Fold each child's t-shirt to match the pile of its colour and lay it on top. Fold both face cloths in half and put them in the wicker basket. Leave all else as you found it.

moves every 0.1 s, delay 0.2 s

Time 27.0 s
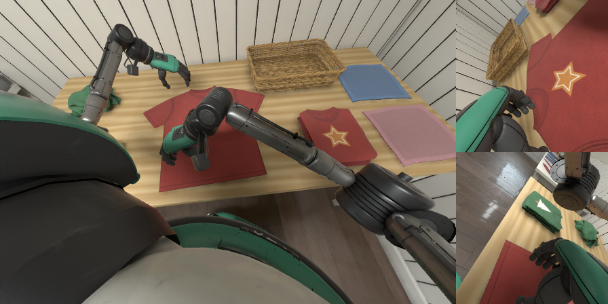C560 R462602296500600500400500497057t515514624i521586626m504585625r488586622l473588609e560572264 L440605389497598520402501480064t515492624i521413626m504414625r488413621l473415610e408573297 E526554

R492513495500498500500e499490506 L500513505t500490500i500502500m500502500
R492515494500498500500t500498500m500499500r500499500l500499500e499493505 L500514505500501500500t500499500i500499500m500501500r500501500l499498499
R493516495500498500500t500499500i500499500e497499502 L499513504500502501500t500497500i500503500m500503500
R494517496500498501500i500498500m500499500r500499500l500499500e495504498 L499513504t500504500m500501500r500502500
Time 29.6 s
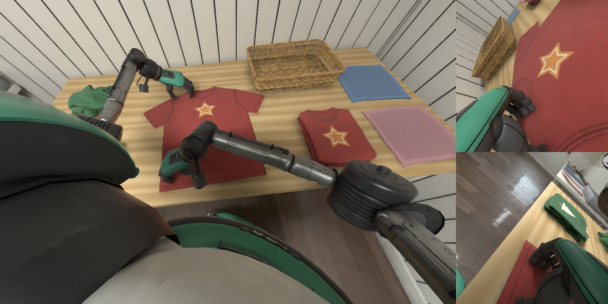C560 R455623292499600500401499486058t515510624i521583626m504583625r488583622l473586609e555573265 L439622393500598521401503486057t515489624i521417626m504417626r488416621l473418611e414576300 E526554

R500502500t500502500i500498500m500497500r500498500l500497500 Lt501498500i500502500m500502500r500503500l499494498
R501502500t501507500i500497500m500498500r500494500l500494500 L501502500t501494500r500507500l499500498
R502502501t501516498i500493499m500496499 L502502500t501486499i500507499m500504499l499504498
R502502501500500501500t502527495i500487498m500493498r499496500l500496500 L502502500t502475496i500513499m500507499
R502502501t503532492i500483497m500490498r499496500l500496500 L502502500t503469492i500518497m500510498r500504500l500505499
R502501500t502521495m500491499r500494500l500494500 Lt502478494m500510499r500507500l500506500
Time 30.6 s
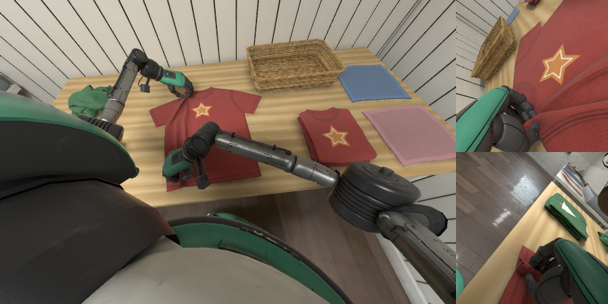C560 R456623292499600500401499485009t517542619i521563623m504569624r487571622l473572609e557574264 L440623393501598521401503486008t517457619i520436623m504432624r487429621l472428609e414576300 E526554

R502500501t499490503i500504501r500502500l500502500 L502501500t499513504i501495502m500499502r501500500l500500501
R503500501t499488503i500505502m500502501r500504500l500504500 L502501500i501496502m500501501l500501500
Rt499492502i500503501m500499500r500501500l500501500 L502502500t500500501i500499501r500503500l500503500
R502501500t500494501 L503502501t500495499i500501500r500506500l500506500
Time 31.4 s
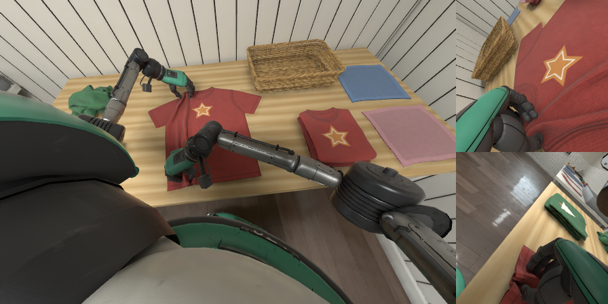C560 R458623292498600500401498485023t515529624i521567626m504567625r487567622l472569609e558574264 L442622393501598521401504486019t515467623i521435624m504432625r488435621l472433609e415576301 E526554

R502501500t503528488i500485494m500492497r500498500l500498500 L502501500t502483492i499511496m500507498r500503500l500502500
R502501500t503522490i499488496m500493498 L502501500t502483492i499512496m500506498l500503500
R502500501t503518491i499488496m500495498r500498500l500498500 L503501501t502482492i500513496r500503500l500503500
R502500501i499487496m500495499r500498500l500498500 L503501501i500514495m500506498l500503500
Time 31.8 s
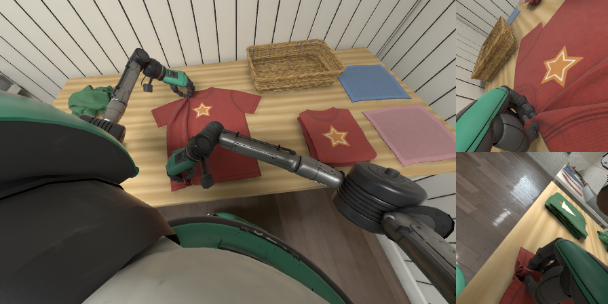C560 R459623292499600500401499485001t516544619i521559623m504561623r487562622l472564609e559574264 L443623393501598521401504486001t516455619i520439623m504438623r488438621l473435609e415576301 E526554

R502500501t503519491i500486495m500494498r500497500l500497500 Lt503481491i500515495m500507498r500503500
R502500500i500485495r500497500 L502502500i500516495l500502500
R502500500t503520490i499484494m501493498l500498500 L503502500t502481490m500508498l500502500
R502500501t503520490r500498500l500498500 L503502500t502480489i499517494r500502500l500502500
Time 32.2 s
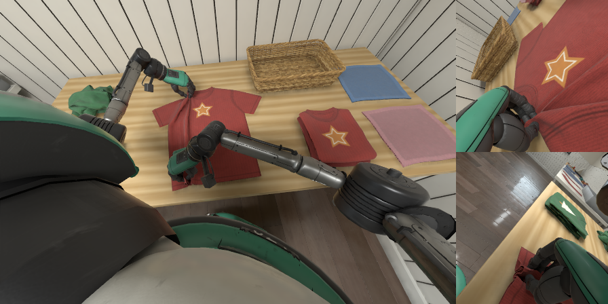C560 R460623293498600500401498485000t516545620i521560624m504560623r487559622l472561609e559574264 L443623393501598521401504486001t517454620i521439624m504439624r488441622l472439609e416576301 E526554

R502501501t503521490i499483494 L503502500t502479489m501508497l500502500
Rm500493498r500498500 Lt502478489i499518494m501508497r500502500
R501501500t503522489l500499500 Ll500501500
Ri498482493m500492497r500498500l500498500 Li499518493l500501500
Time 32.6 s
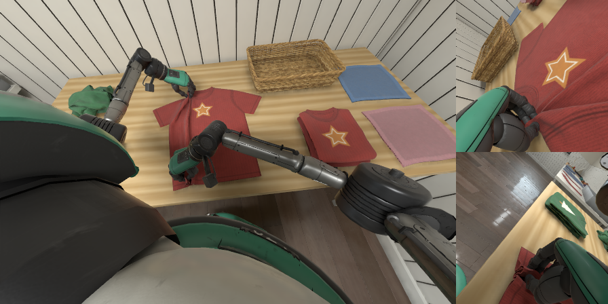C560 R460623293498600500401498485000t516545620i521560625m505560624r487557622l472559609e560574264 L444622393501598521401504486000t517455620i521439625m504440625r488443622l472441609e416576301 E526554

Rt503523488i498481493m500491497 L501503500t502477488i498519493m500509497r500502500l500502500
R500501500 Lm500509496
Rr500499500l500499500 Lt502476487
Rt503524487i499480492r500498500l500499500 Li499519492m501509496l500501500
Rm501491496
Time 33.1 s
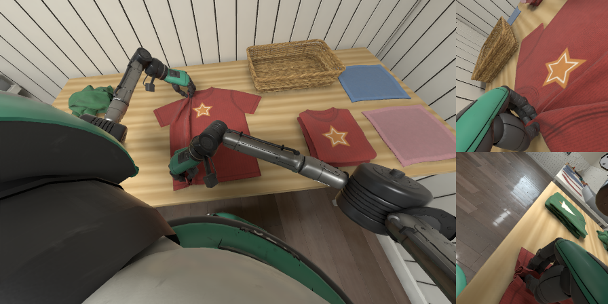C560 R460623293498600500401498485000t516544621i520560625m504558625r487554622l472556609e560574264 L445622393501598521401504486000t516455621i520440625m504441625r488445622l472444609e416576301 E526554

hold
Lm500509496
Rl500499500
R501500500 L501501501t503475487r500501500
R502497501t504525487 L502499501
R503493501 L503495502i500520492
R504490500 L505491502
R505488500 L505489501
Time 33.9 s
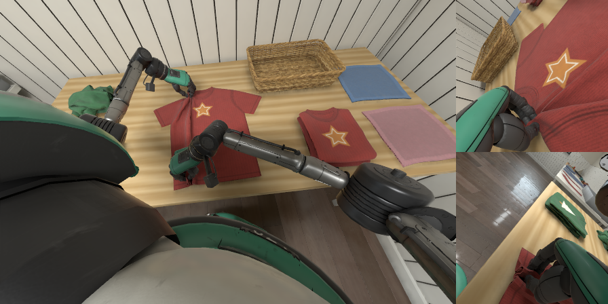C560 R461622293499600500401499485000t515544621i519560625m504558625r487554622l472555609e561573264 L445622393500598521401503486000t516455621i519439626m504441625r488446622l472444609e416576301 E526554

R506487500 L506488500
R508487500 L507487501
R509486501 L509486502
R512484502 L512484502
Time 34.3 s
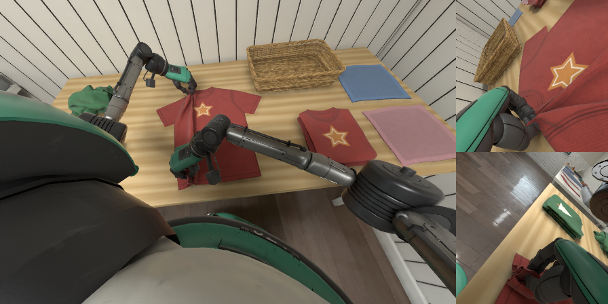C560 R464617293499600500401499486000t515544621i519560625m504558625r487554622l472555609e564572264 L448617394500598521401503486000t516455621i518439626m504442625r488446622l472444609e416575302 E526554

R515482502 L516482502
R518480502 L518481503
R521479502 L520479503
R523478503e519488500 L522477503
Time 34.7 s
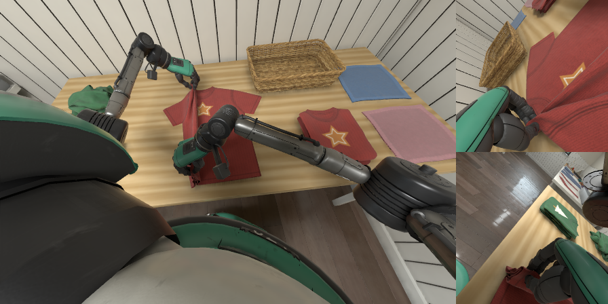C560 R469610293498600500401498486000t515544621i519560625m504558625r487554622l472555609e569569264 L453610395500598521401503486000t516455621i518439626m504442625r488446622l472444609e418574304 E526554

R524478503 L524477504
R525477503 L525477504
R525477503 L526476504
R526477504 L525476504
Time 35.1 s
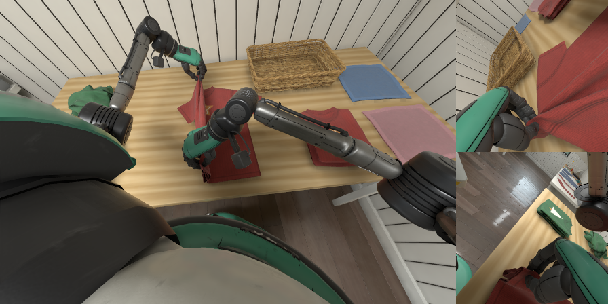C560 R479600295498600500401498486000t515544621i519560625m504558625r487554622l472555609e578564263 L463600396500598521401503486000t516455621i518439626m504442625r488446622l472444609e422571308 E526554

R526477504 L525477504
R524478503 L524478503
R523480503 L523479503
R521482502 L521480503
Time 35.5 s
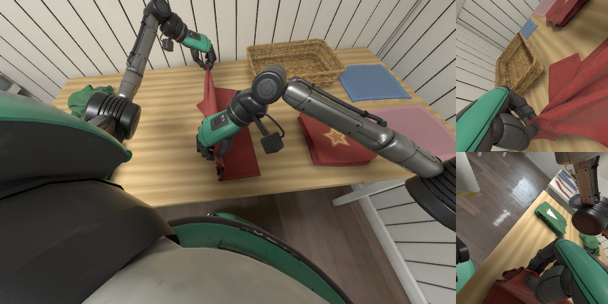C560 R490590296498600500401498486000t515544621i519560625m504558625r487554622l472555609e585560261 L474590398500598521401503486000t516455621i518439626m504442625r488446622l472444609e428568313 E526554

R519483502 L519482503
R516485502500500499500 L516484502
R514487502 L513487502
R509492501 L508492502
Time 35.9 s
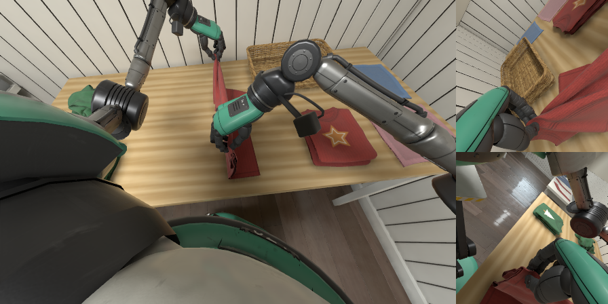C560 R499582297498600500401498486000t515544621i519560625m504558625r487554622l472555609e590557259 L483582399500598521401503486000t516455621i518439626m504442625r488446622l472444609e434564316 E526554

L504496501
hold
hold
hold
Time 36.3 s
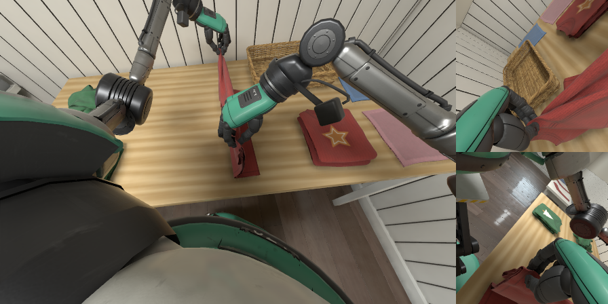C560 R502579298499600500401499486000t515544621i519560625m504558625r487554622l472555609e591556259 L486579400500598521401503486000t516455621i518439626m504442625r488446622l472444609e435562317 E526554

hold
hold
hold
hold
